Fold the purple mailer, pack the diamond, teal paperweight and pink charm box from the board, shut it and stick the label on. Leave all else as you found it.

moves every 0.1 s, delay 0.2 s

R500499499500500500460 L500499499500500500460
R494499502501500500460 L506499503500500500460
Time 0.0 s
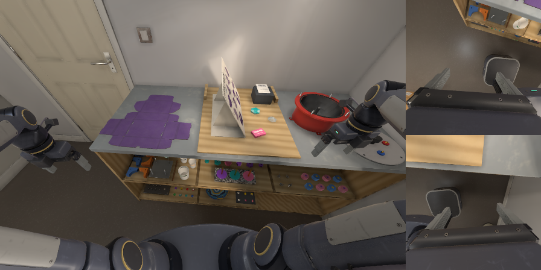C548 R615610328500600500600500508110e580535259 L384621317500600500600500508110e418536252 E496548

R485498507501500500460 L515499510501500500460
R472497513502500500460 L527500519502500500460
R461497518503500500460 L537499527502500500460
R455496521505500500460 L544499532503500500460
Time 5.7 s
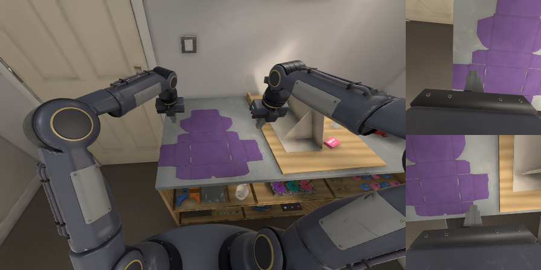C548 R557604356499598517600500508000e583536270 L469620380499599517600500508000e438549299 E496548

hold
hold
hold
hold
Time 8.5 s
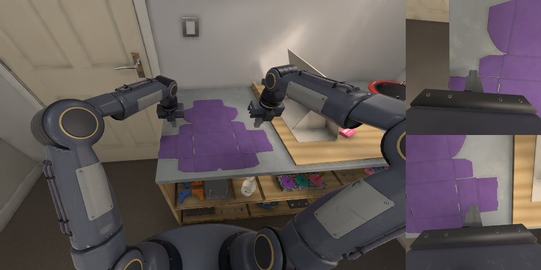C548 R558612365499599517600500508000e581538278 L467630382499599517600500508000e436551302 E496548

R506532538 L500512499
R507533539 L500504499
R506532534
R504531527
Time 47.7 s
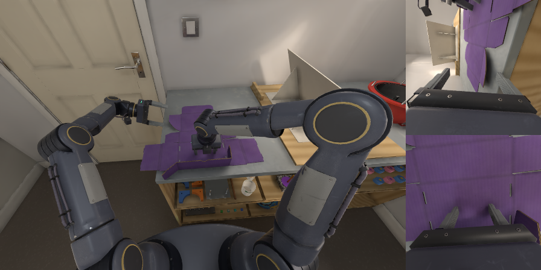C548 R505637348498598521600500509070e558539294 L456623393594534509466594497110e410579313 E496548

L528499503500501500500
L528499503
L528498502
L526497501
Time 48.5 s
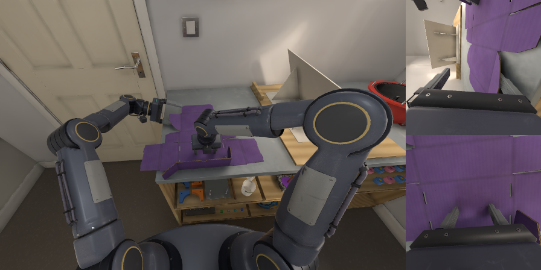C548 R504637348498598521600500509070e558539294 L472622394594534508466594497110e417576315 E496548

L515490478521508501500e490485485
L507487475522509501500
L502487473522509501500
L501488471522509501500
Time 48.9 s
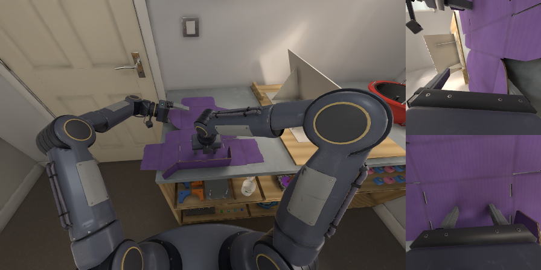C548 R505637348498598521600500509070e558539294 L481619388593535509464590524110e416570311 E496548

L500491470521508502500
L500494470521508502500
L500497469522509502500
L500500469522509501500
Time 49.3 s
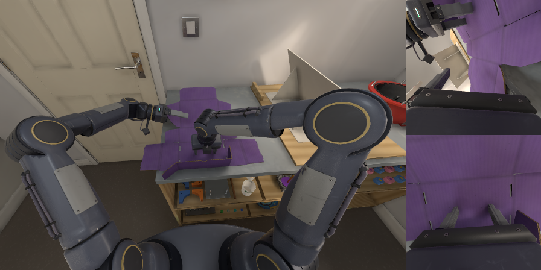C548 R505637348498598521600500509070e558539294 L481616379594534509466579551110e410563302 E496548

L500503470521509501500
L499506470521509502500
L499509472521508502500
L498513473521509502500
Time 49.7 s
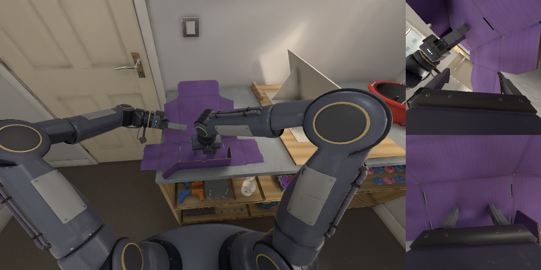C548 R505637348498598521600500509070e558539294 L481615367594534509472557577110e406559294 E496548

L498516476520509502500
L498518477520508502500
L497515481518507502500
L497511486514506501500
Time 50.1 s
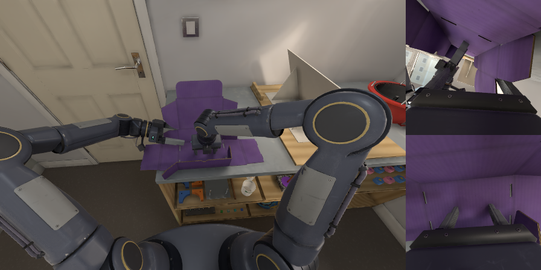C548 R505637348498598521600500509070e558539294 L481619356594534509482525595110e402558288 E496548

L498506493508504501500
L499502497
hold
hold
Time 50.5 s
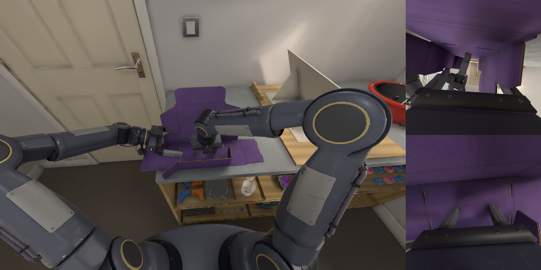C548 R505637348498598521600500509070e558539294 L480623350594534508490503599110e399559286 E496548

hold
L499501505499500500460
L499501510499500500460
L498501513499500500460e498509509
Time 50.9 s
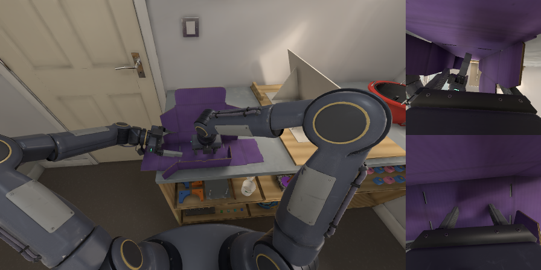C548 R505637348498598521600500509070e558539294 L480623350594534508490503599110e399559286 E496548

L498500513
L498500514500500500460
L498500515500499500460
L499500514500499500460
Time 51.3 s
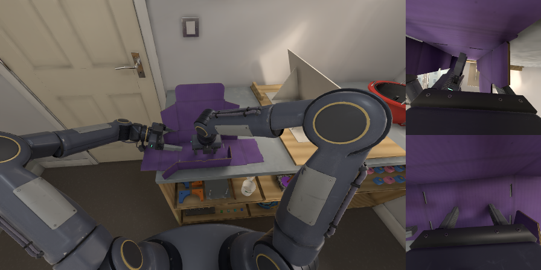C548 R505637348498598521600500509070e558539294 L479623355594534508491503600090e398562289 E496548

L499501514500499500460
L499501512500500500460
L499500509500500500468
L499500505
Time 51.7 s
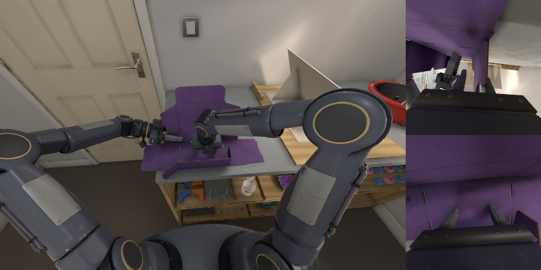C548 R505637348498598521600500509070e558539294 L479624361593535508490503599032e399564293 E496548

hold
R500510499
hold
L500501500
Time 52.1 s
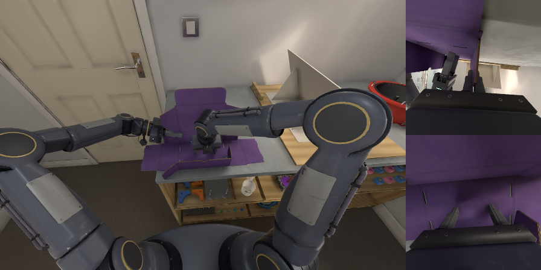C548 R505637348498598521600500509070e558539294 L478624363594534508490503599003e400565295 E496548

L500503500
L500504500
L500505499
hold
hold
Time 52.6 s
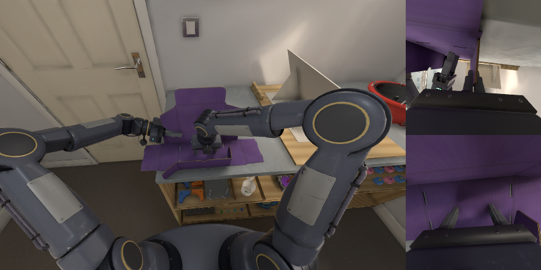C548 R504637348498598521600500509070e558539294 L478624364594534508490503599003e400566295 E496548

R501499500499500500460
R502487501499500500460
R504470503500499500460
R506457504501499501500
R513457505500500504460
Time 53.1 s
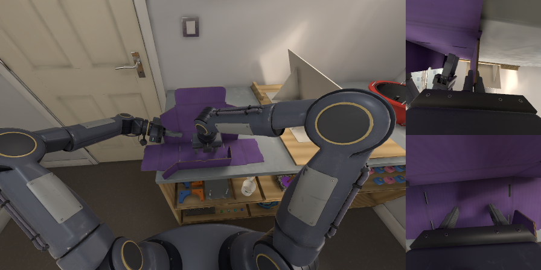C548 R505634348498598520600500509070e558539293 L479624363594534508490503599003e400565295 E496548

R521463507499499508460
R533478509499499515462
R542492510498498520500
R548500511498498523500
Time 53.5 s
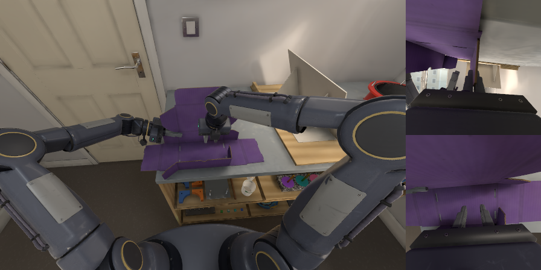C548 R511618351490598520599508510030e566536286 L479624363594534508490503599003e400565295 E496548

R548501512498498524500
R546501515500498524500
R543501520501498524500
R539502527503498525500
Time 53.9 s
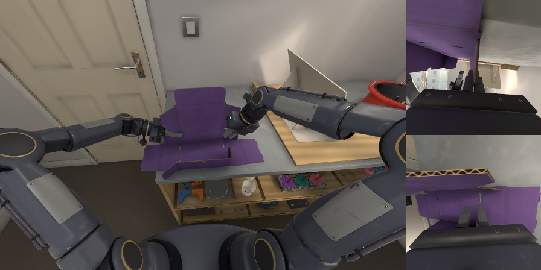C548 R528618355463591517593536512017e578537277 L478624363594534508490503599003e399565295 E496548

R534504535505499524500
R519511536505500516500
R507518535503500508500
R498519528501500503500
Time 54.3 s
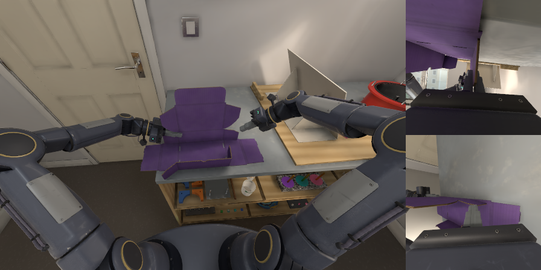C548 R544619366434573518575564515000e586543284 L478624363594534508490503599003e399565295 E496548

R495516520
R487512507
R480510495
R479508483501500500500
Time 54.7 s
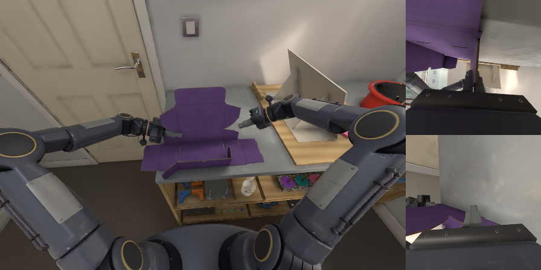C548 R544627379428567520570570517000e590551296 L478624363594534508490503599003e399565294 E496548

R483506475502501500500
R490504469505502500500
R493501466507503501500
R488500466507502501500
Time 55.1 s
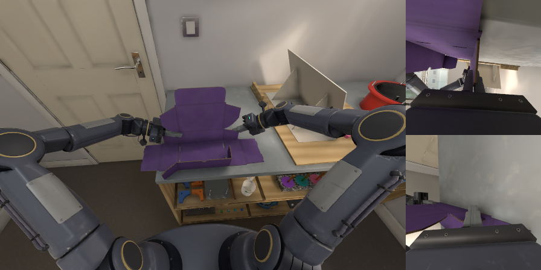C548 R537630371429566522570569517000e589549294 L478624363594534508490503599003e399565294 E496548

R480499471505502501500
R471499476
R467500484501500500500
R464500496
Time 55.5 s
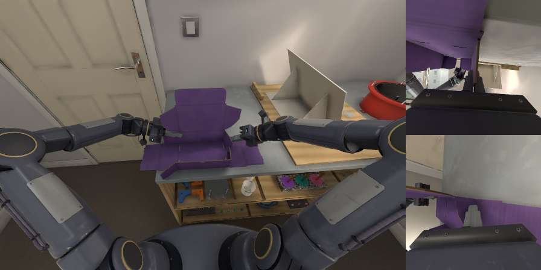C548 R531630359429563531570569521000e589544283 L478624363594534507491503600003e399565295 E496548

R464499506
R472499513
R481499515
R490500511
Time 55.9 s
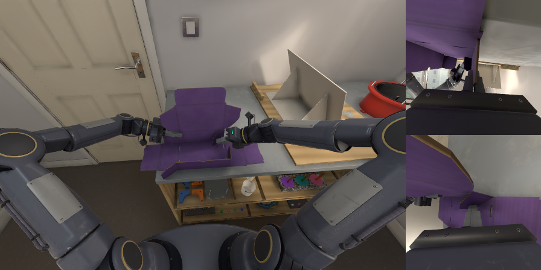C548 R517630359429563530570568521000e587543285 L478624363594534508491503599003e399566295 E496548

R498500503 L500505499500500500500
R507499494
R514499487
R522499485
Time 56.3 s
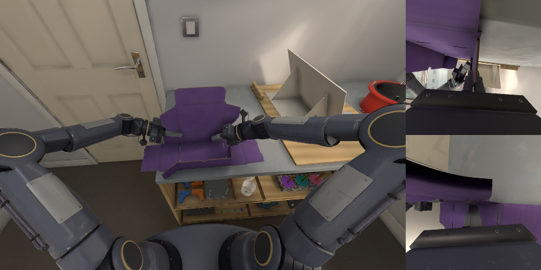C548 R513630362429563530570568521000e585545290 L478624363594534508490503599003e399565295 E496548

R528500486
R527500492
R522500496
R512500499
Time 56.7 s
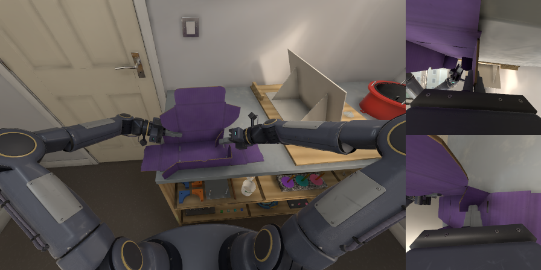C548 R521630357429563531570568521000e587543284 L478624364594534508490503599003e399566295 E496548

hold
hold
hold
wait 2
R499499499
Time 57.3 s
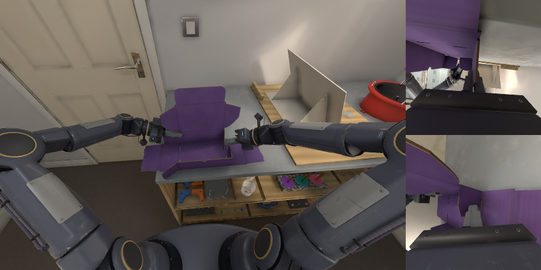C548 R527630356429563530570568521000e588543282 L478624364594534508490503599003e399566295 E496548

hold
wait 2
R510495502497499497500
R522492504492497493500
R536489506488496489500
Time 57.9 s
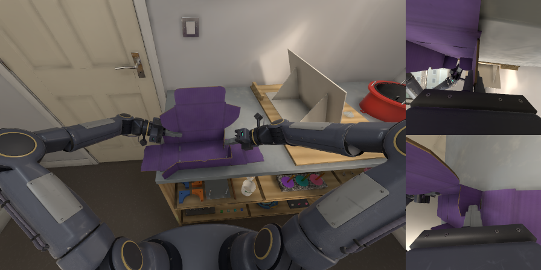C548 R527630356429563530570568521000e588543281 L478624364594534508490503599003e399566295 E496548

R546490507486496487500 L500504499
R554493507486497486500 L500498499
R555498507487497487500 L500491499
R555499507488497487500 L500483499
